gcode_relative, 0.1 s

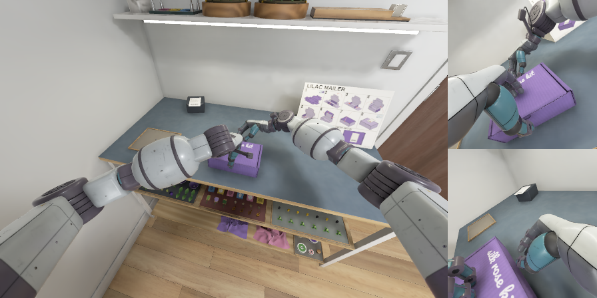R 847 -84 870, -39 70 -60, 90 42 -10, 10, tips 21 43 153, 30 73 154, 6 73 154. L 687 -44 908, 10 -3 -99, -95 29 -11, 75, tips 22 -11 153, 30 -105 154, 5 -107 154. Base. Head 0 45. Camera 196 0 1446, 71 0 -71, 0 -100 0

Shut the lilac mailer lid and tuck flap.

T1 G91 G1 X0.0 Y0.0 Z0.0 A0.0 B0.0 C0.0 S10.0
T2 G91 G1 X-0.4 Y0.0 Z-1.2 A0.0 B0.0 C0.0 S75.9
